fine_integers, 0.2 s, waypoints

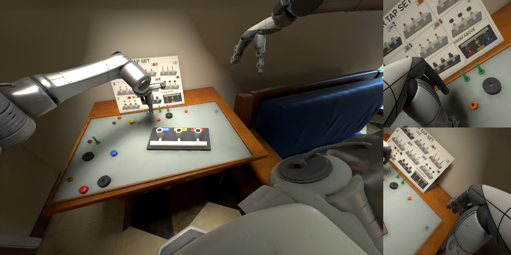R 467 -464 338, 0 0 -100, 100 0 0, 104, tips 9 -10 133, 25 112 135, 7 113 135, -11 113 131. L 706 -126 111, -1 1 -100, -98 18 1, 27, tips 14 -21 134, 16 -81 136, 6 -47 80, -11 -44 72. Base. Camera 126 -43 507, 62 -35 -70, -49 -87 0
46663,-46400,33822,-22190,-22200,-11,10370,876,-994,13308,2490,11222,13493,653,11266,13535,-1139,11305,13135,70563,-12594,11137,20044,-24169,-135,2728,1365,-2055,13398,1617,-8081,13555,643,-4726,8007,-1085,-4372,7150,0,0,0

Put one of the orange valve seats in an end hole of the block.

46665,-46404,33820,-22180,-22192,-27,10370,877,-993,13309,2491,11221,13493,655,11266,13535,-1140,11305,13136,71195,-14485,6514,19532,-24625,-33,1928,1465,-2756,13398,1604,-7647,13545,640,-4739,8012,-1087,-4372,7140,-2,18,0
